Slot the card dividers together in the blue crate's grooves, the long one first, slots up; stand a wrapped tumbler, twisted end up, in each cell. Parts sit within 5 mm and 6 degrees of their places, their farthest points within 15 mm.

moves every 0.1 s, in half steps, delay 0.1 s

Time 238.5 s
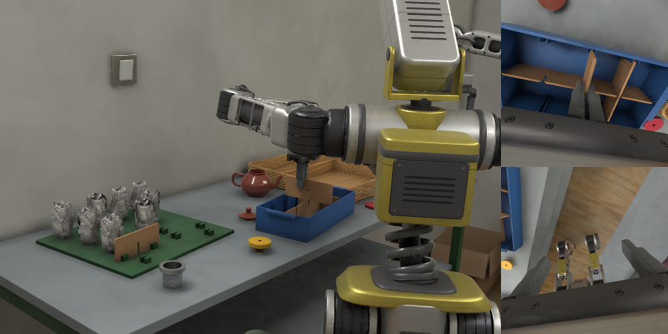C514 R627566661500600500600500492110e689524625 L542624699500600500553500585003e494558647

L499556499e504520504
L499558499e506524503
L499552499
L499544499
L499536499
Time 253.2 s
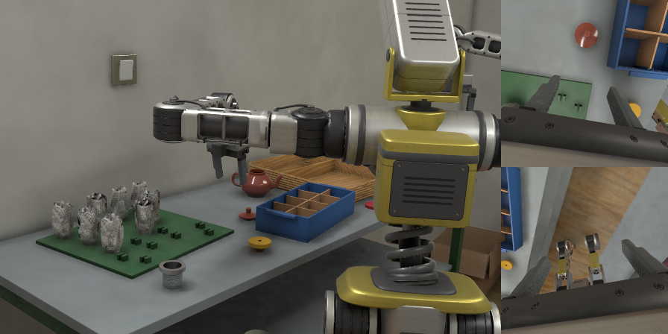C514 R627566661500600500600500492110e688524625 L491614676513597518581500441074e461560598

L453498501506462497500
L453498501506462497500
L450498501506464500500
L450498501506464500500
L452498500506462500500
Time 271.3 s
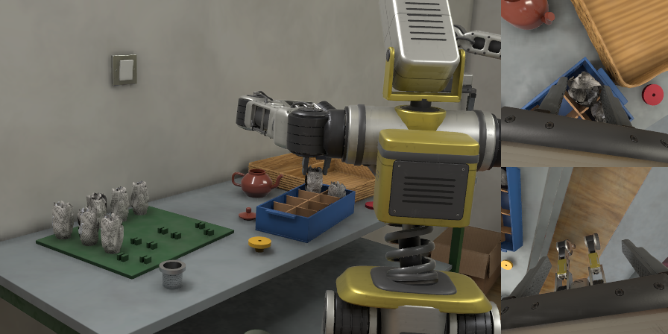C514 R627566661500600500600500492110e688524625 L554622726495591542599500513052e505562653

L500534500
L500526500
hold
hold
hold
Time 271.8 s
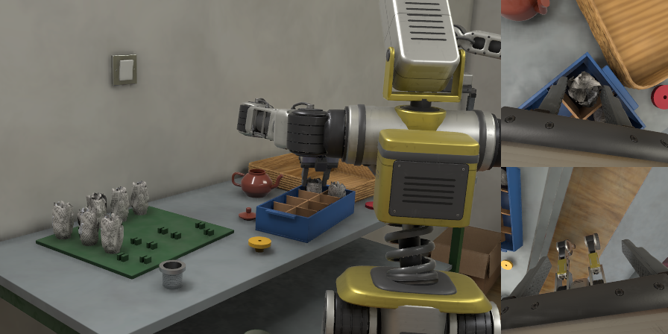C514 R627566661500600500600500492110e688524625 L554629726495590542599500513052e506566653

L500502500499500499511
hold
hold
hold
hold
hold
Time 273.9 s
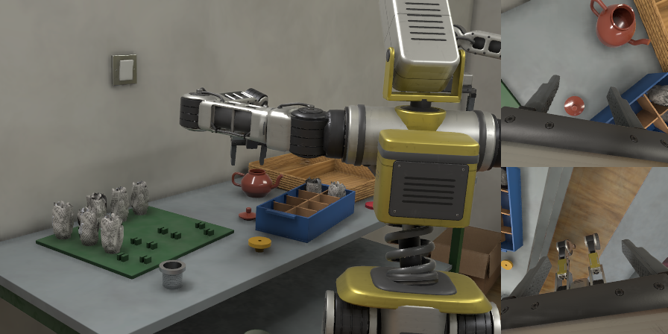C514 R627566661500600500600500492110e688524625 L499611713494590542599500516074e471558624

L391500472
L391502472500496500500
L390502471
L391500472500498500500
L391500472500498500500
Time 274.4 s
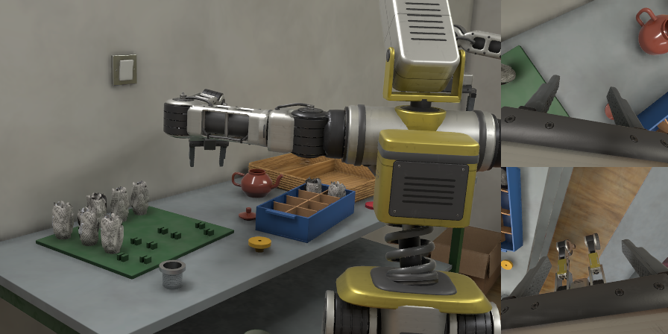C514 R627566661500600500600500492110e688524625 L469611705493591542598500518074e464560611

L391502472
L391504472500498500500
L391506472
L396510474499496501500
L417516478
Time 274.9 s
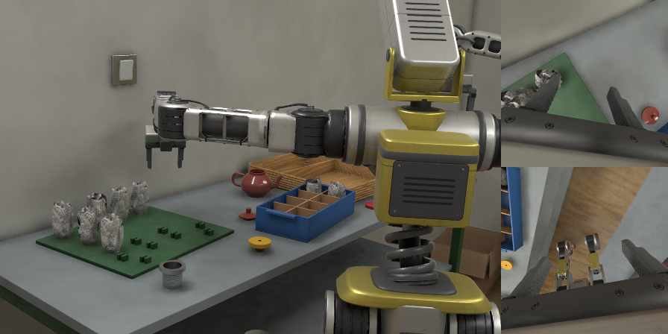C514 R627566661500600500600500492110e688524625 L440612698493591541598499520074e463560605

L444520485
L470514493501500501500
hold
hold
hold
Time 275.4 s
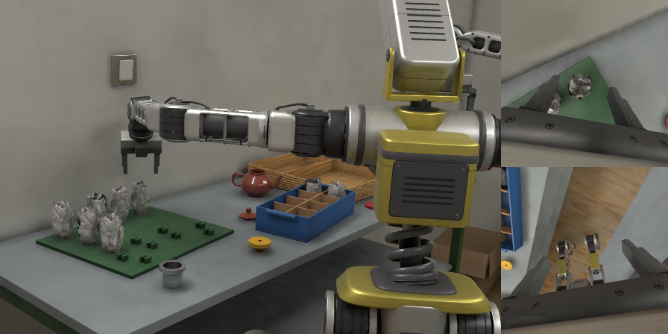C514 R627566661500600500600500492110e688524625 L426615694491591541598500521074e463561607

L499516501
L497534500
L497542500
L497540500e501502507
L500538500
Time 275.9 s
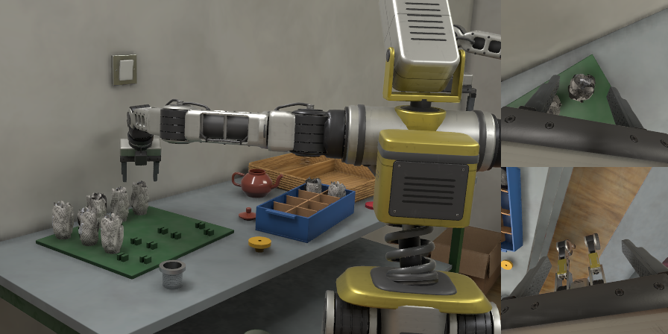C514 R627566661500600500600500492110e688524625 L426622694491591541598500521074e463562608

L500534500
L500522500
hold
hold
L500498500500500500474
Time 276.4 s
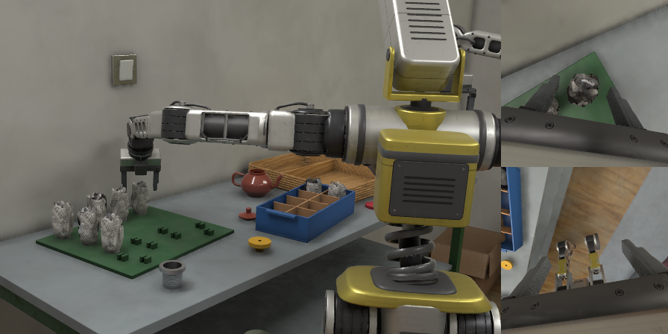C514 R627566661500600500600500492110e688524625 L426628694491591541598500521074e464563609

L500500500
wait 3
L500500500500500500495
hold
hold
L500476500500500500504
L501450499
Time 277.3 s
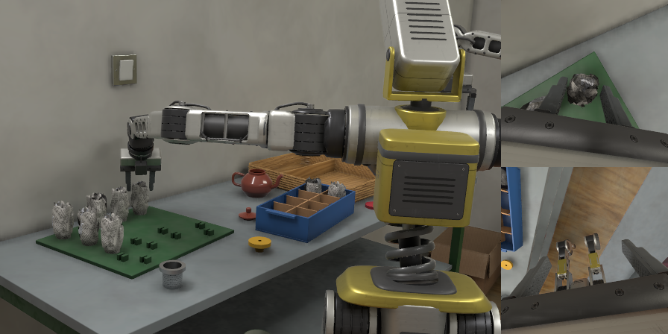C514 R627566661500600500600500492110e688524625 L426628694491591541598500521052e464563609

L506422500
L516408502500502500500
L545418503500504500500
L576442503500506500500
L598470505500510500500
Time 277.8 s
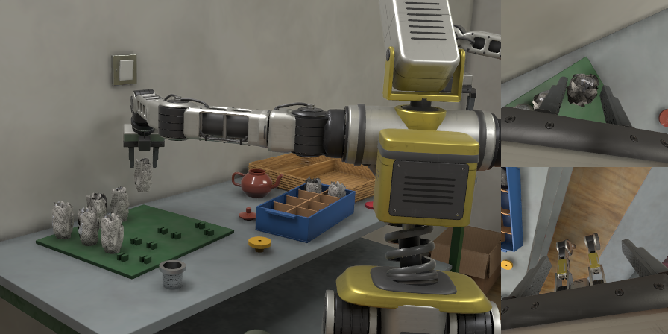C514 R627566661500600500600500492110e688524625 L431609695492591541598500520052e462559605

L607488506500510500500
L610498506499510499500
L609500505499510499500
L609500505499512499500
L612500505500512500500
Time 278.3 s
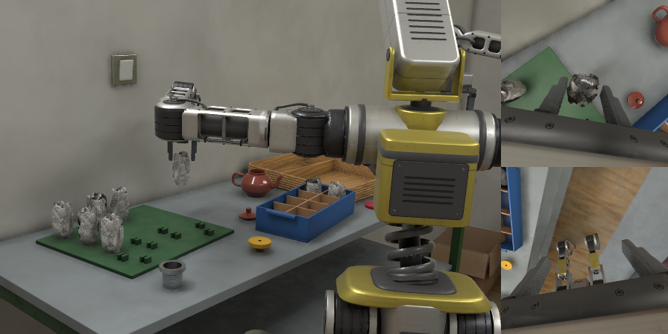C514 R627566661500600500600500492110e688524625 L458605696495591542599501511052e461559601

L610500506500510500500
L609500505501510499500
Re501500499 L609500505500510497500e508492531
L609500505499512499500e512490538
L609498505500512500500e517492545
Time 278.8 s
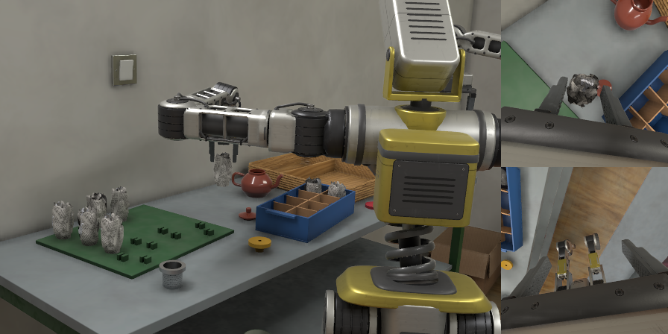C514 R627566661500600500600500492110e688524625 L488605697499591542600500501052e463559606

L609500505500510500500
L610498506500510500500
L609500505500510500500
L609500505500510500500
L609500505501510499500
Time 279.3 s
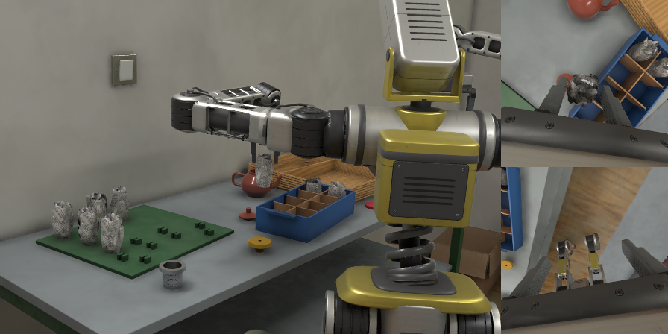C514 R627566661500600500600500492110e688524625 L518605698503591542600501492052e469557621

L609500505500510500500e546490564
L609502505500512500500e550490563
L609504505500512500500e560492564
L603508505499510499500
L582512503501508499500
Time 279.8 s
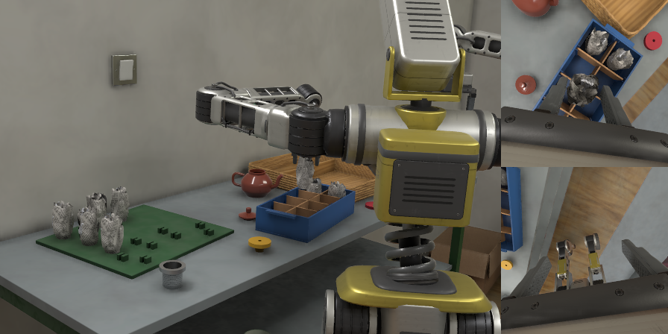C514 R627566661500600500600500492110e688524625 L547606700507591541598501482052e483556638

L555518502
L528512500
hold
L500500500
hold
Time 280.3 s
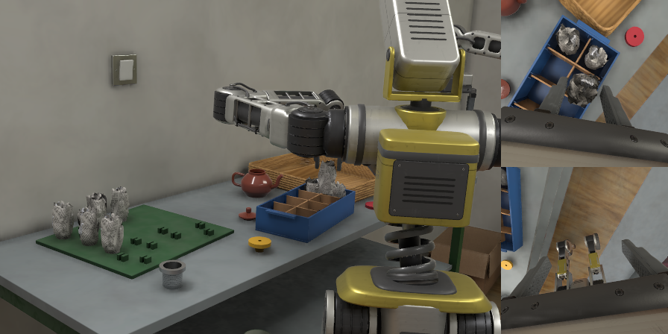C514 R627566661500600500600500492110e688524625 L561608700509591541598500478052e491557645

hold
hold
L500518500
L500540500
L499560499
L499568499
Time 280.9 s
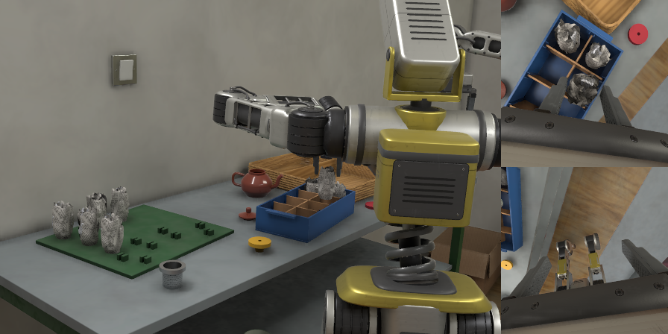C514 R627566661500600500600500492110e688524625 L560614700509591541598500478052e491559645

L500560500
L500548500
L500534500
L500524500e501502501
L501514499499502499500e501496501
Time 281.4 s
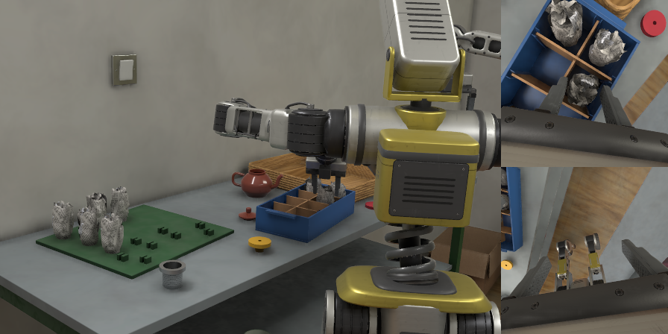C514 R627566661500600500600500492110e688524625 L560628700509591541598500478052e492566645

hold
hold
hold
L500502500499500501511
hold
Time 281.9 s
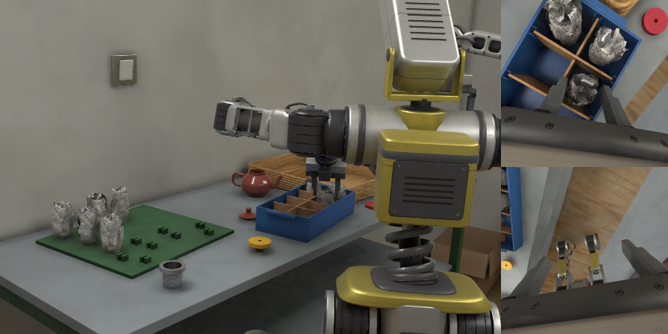C514 R627566661500600500600500492110e688524625 L560629700510591541597500477052e492565645

hold
hold
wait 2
L500474500
L497446497500498500500
L486422491501494499500
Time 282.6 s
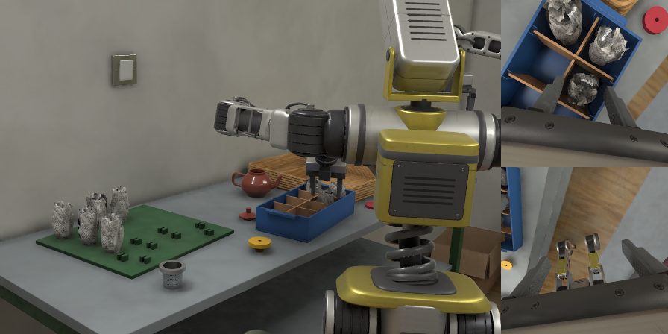C514 R627566661500600500600500492110e688524625 L560627700509591541597500477063e492564646

L469416483500488500511
L438436468500478500500
L414468453500470500500
L400490447500466500500
L399500445500464500500
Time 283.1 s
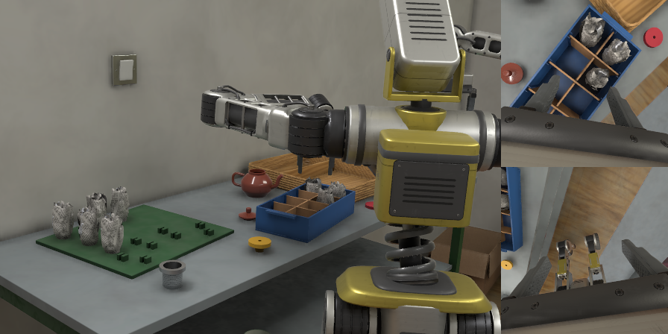C514 R627566661500600500600500492110e688524625 L548610693503591542600500493074e482558637

L397502444499462501500
L397502441497464500500
L399502443499464499500
L399502443500464500500
L397502444499464501500
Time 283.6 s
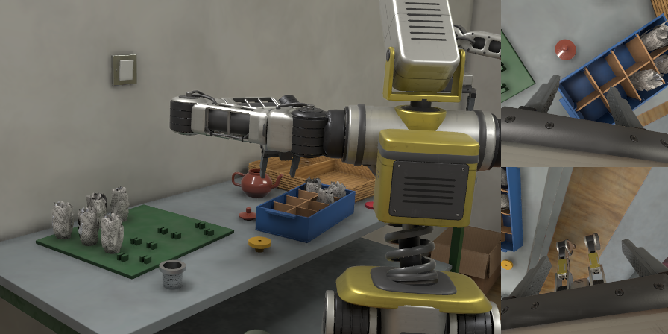C514 R627566661500600500600500492110e688524625 L520610678490591541596499526074e466559615

L399502443499464501500
L399502443499462501500
L399502443500462500500
Re499500501 L400500441500464500500e496508402
L400500441499464501500
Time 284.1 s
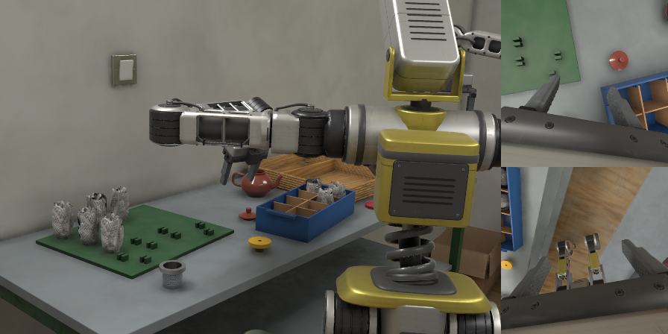C514 R627566661500600500600500492110e688524625 L493611663476591534582499557074e460560588

L399502443499464501500
L399502443500464500500
L400500441500464500500e518510427
L400500441499464501500
L400502441499464501500
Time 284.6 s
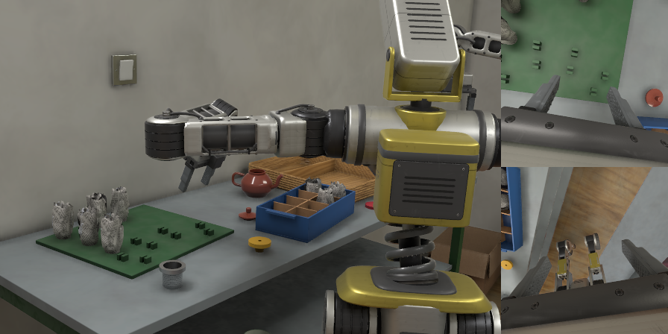C514 R627566661500600500600500492110e689524625 L465611647467591525558499581074e462562565

L400502441500464500500
L400500441501464501500e516504465
L401502440499464501500e513506470
L403506441499464501500e510504476
L407510443500464500500e507500484
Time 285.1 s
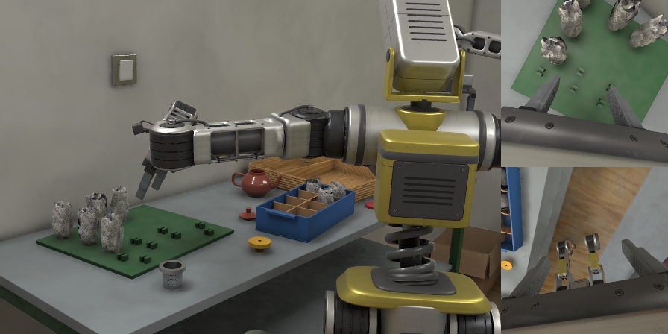C514 R627566661500600500600500492110e689524625 L438611631460591512528500596074e467563553

L425514456500472500500e503502494
L448518470501480501500
L473514484500490503500
hold
hold
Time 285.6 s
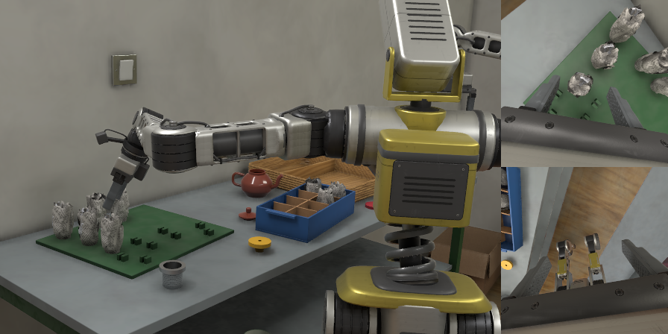C514 R627566661500600500600500492110e688524625 L421615621458591503506500600074e467563551

hold
hold
L500516500
L499534499
L497542497
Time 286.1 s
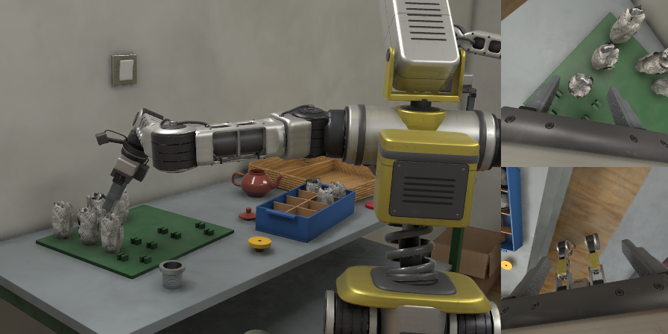C514 R627566661500600500600500492110e688524625 L421616621458591503506500600074e467563551

L499540499
L500538500
L500534500e499508504
L500520500
hold
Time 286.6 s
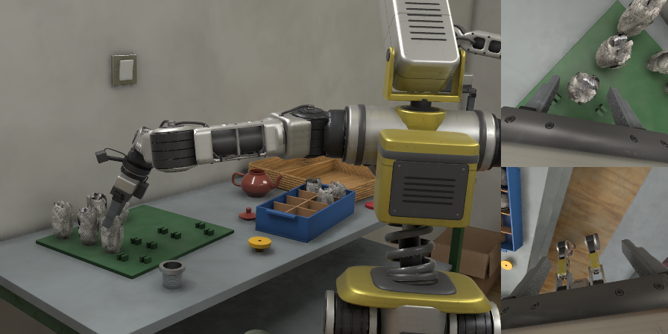C514 R627566661500600500600500492110e688524625 L421627620458591502506500600074e467564552

hold
L500500500500498500474
hold
hold
hold
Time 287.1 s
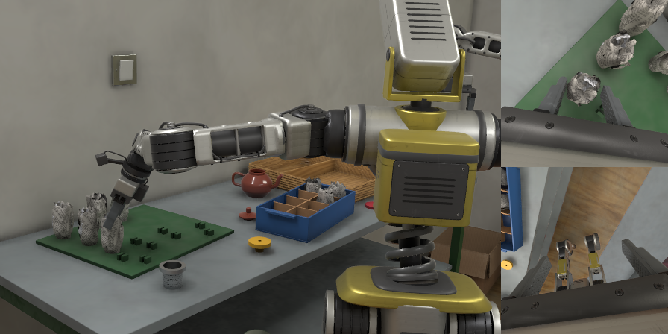C514 R627566661500600500600500492110e688524625 L421628620458591502505500600053e467564552

hold
L500500500500500500493
L500500500500500500504
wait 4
L500476500
L503450503499502499500
L515426510499504499500
L531416523500506500500e499494501
L552426539500512500500e494500511
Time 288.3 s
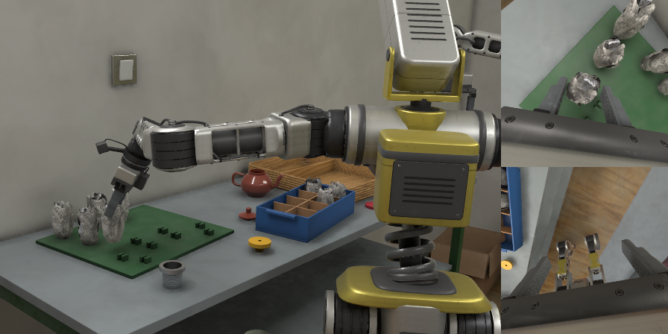C514 R627566661500600500600500492110e688524625 L422618621459591502506500600053e467563552

L570446554500516500500e488500525
L580466561500518500500e484494535
L586482564500520500500e483496545
L589494564500520500500
L589496567500520500500
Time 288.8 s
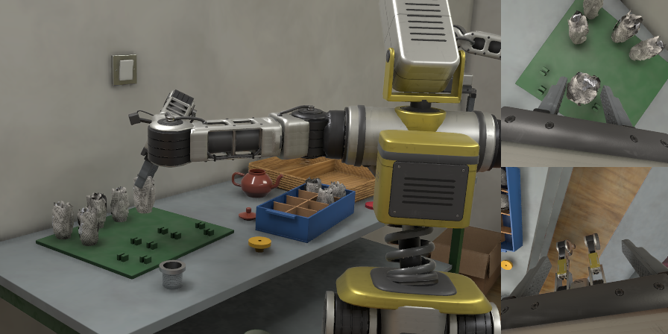C514 R627566661500600500600500492110e688525625 L441605635459591508521500598053e464562559

L589500567500520500500
L589500567500520500500
L589500564500520500500
L589500564501520499500
L589500564501520499500
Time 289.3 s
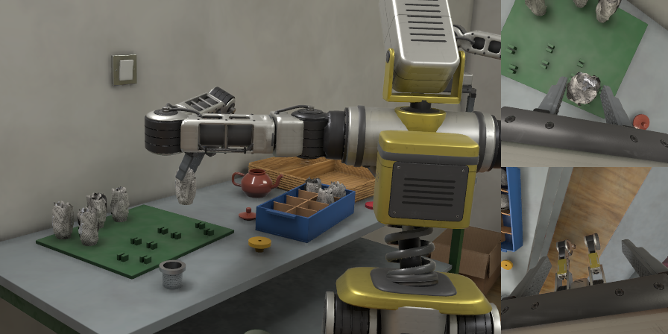C514 R627566661500600500600500492110e688525625 L465605653461591516539501592053e460560577

L589500567500520500500
L589500567500522500500e512494598
L589498567500522500500e518492595
Re500496500 L589498564501520499500e526490595
L589500564500520500500e533490594
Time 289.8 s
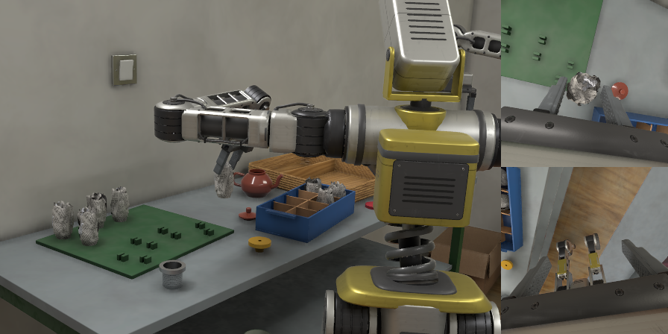C514 R627566661500600500600500492110e688524625 L489605671465591523556501583053e462559603

L589498564500520500500
L590498566500520500500
L590500566501520499500
L589500564501520499500
L589500564501520499500
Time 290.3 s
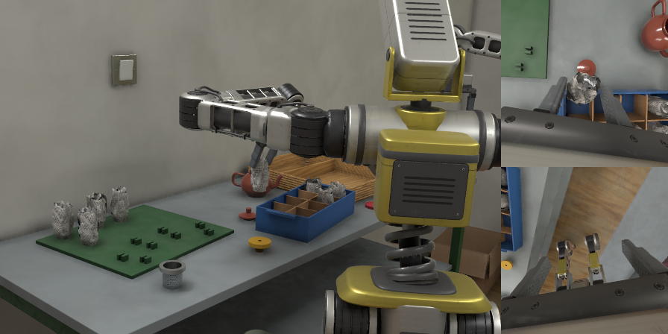C514 R627566661500600500600500492110e688524625 L513605688470591529570501571053e473557627

L590500566500520500500
L589504564500520500500
L584508560501520499500e566498553
L568514549503516500500e556500540
L546518533503512500500e539502526
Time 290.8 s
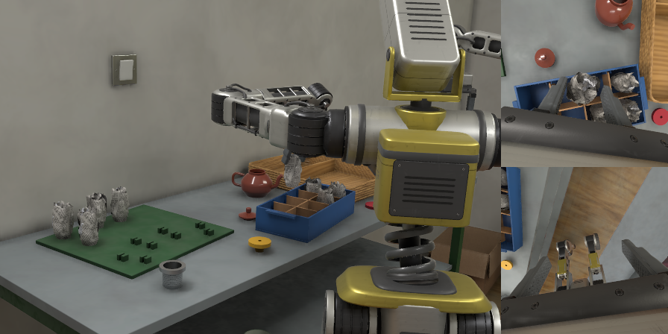C514 R627566661500600500600500492110e688524625 L537606705476591534582501557053e491557645

L522514517e521502513
Le504504504
Re501500501
hold
hold
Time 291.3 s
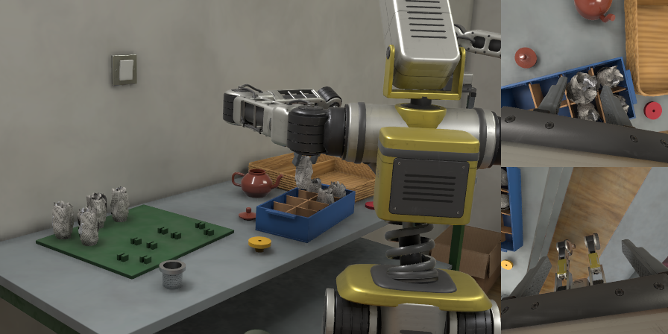C514 R627566661500600500600500492110e689524625 L544608710478591536585500553053e497558649

L500496500
hold
L500510500
L500530500499500501500e503506503
L500552500e506516503
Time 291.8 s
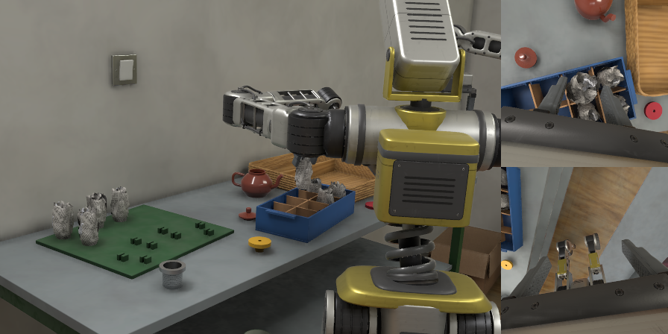C514 R627566661500600500600500492110e688524625 L544609710478591536585500553053e497559649

L501564501e506522503
L500564500e504526501
L500554500
L500540500
L500530500
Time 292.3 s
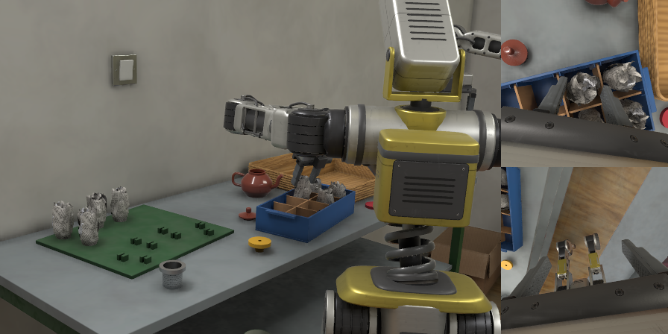C514 R627566661500600500600500492110e688524625 L543625710477591535585501553053e498565649

L500520500
hold
hold
hold
L501502499500500500510
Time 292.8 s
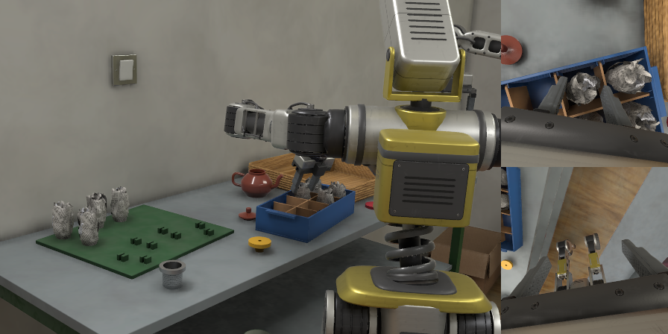C514 R627566661500600500600500492110e688524625 L543629710477591535585501553053e498567649

hold
hold
hold
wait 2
L499478501
L497452500
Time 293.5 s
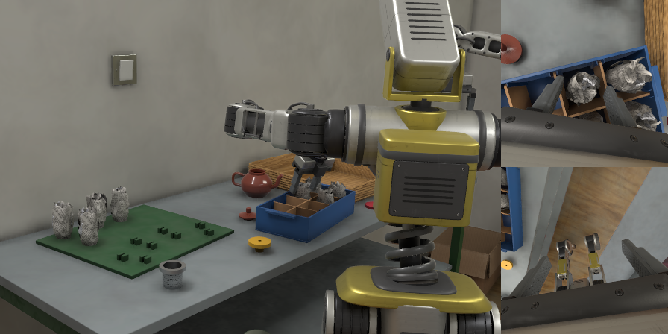C514 R627566661500600500600500492110e688524625 L544629710477591535585501553063e498567649

L489426494
L476416487500496500511
L449434471500492500500
L424462457500488500500
L407486448500486500500
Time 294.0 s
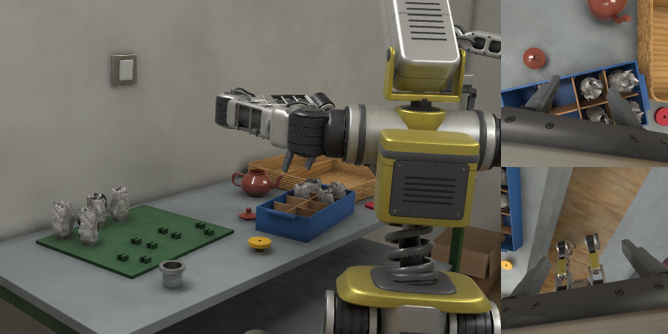C514 R627566661500600500600500492110e688524625 L536611706476591535583501556074e492560646

L406498447499486499500
L406502447499486499500
L406502447500486500500e438496426
L406502447499486501500e445496422
L406500447499486501500e451500419
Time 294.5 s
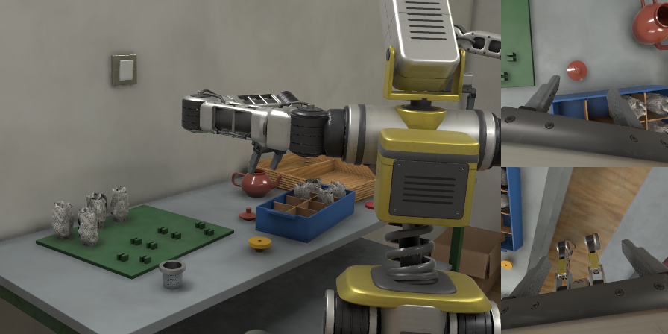C514 R627566661500600500600500492110e689524625 L510610691472591532575500567074e473559627

L406502447499486501500e458502415
L406500447500486500500
L407500446500486500500
L407500446500486500500
L406502447499488501500
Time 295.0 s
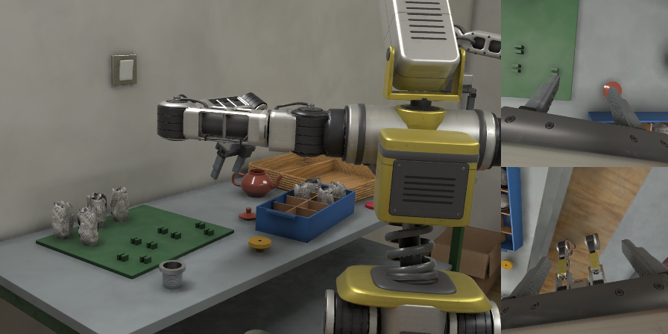C514 R627566661500600500600500492110e689524625 L484611677468591528566500576074e462559604

L406502447499486501500
L406502447500486500500e495502421
L406500447500486500500e498504426
L406500447500486500500e501504432
L406500447500486500500e505502439
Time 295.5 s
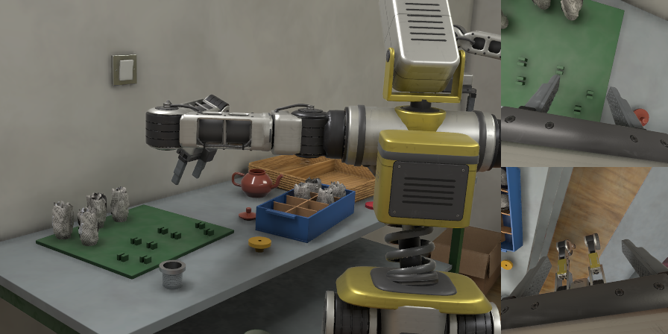C514 R627566661500600500600500492110e688525625 L459611663465591523555500583074e460560582

L407500446500486500500e508502442
L408500447500486500500e507502451
L407502446499486501500e509502458
L406502447499486501500e507502465
L406502447500486500500e510504470
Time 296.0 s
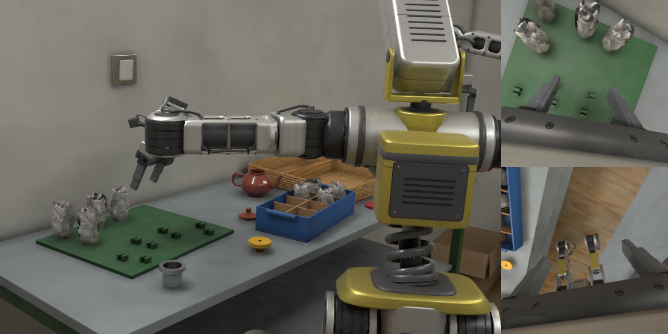C514 R627566661500600500600500492110e688525625 L433611648462591518544501590074e462560567

L407502448501488501500e507506479
L408506447501488501500
L413510448500486500500
L430516460499488501500
L452518474499494501500
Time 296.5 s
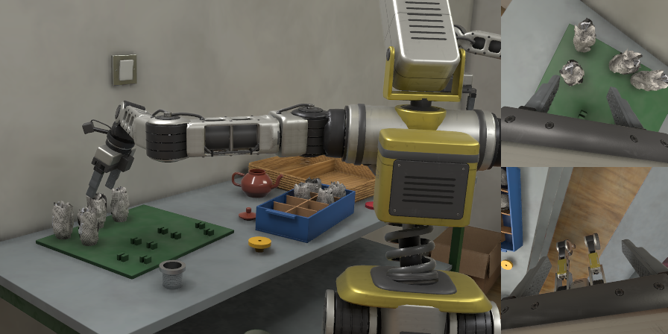C514 R627566661500600500600500492110e689524625 L409613634461591514533500594074e463561562

L476512487
L493504496500498500500
hold
hold
L500516500501500501500
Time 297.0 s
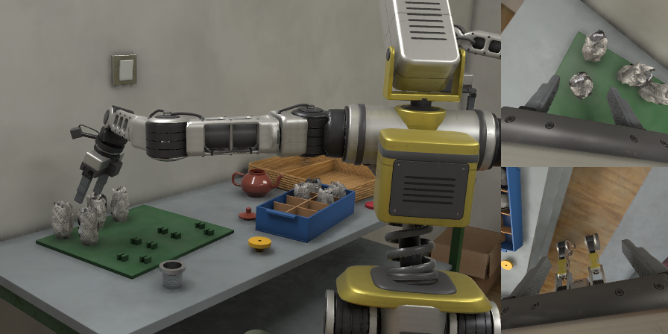C514 R627566661500600500600500492110e689524625 L404615632460591512531500595074e463561563

L499532501
L497542500
L500542500e500506503
L500538500e500510503
L500532500
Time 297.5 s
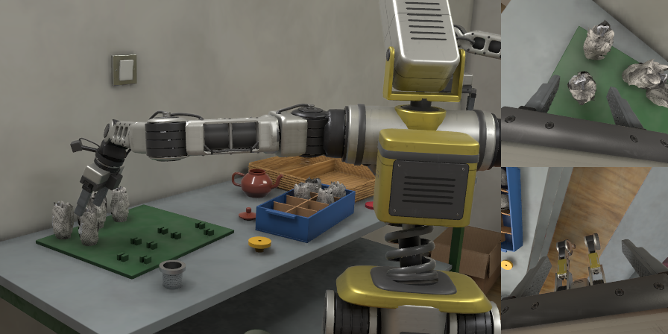C514 R627566661500600500600500492110e689524625 L404624632460591513531500595074e463561563

L500520500
hold
hold
L500500500500500500474
hold
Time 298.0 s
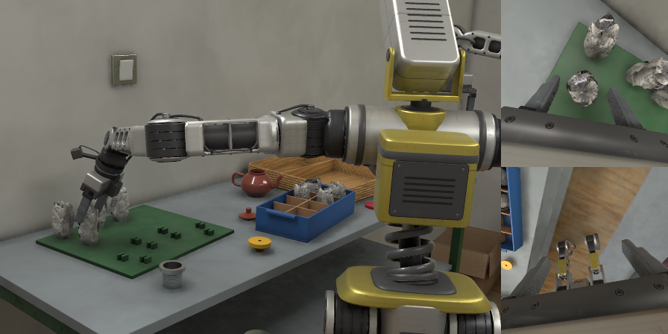C514 R627566661500600500600500492110e688524625 L404628632460591513531500595074e462562564

hold
hold
hold
L500500500500500500493
L500500500500500500504
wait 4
L500476500
L507452501500502500500
L534442512500508500500
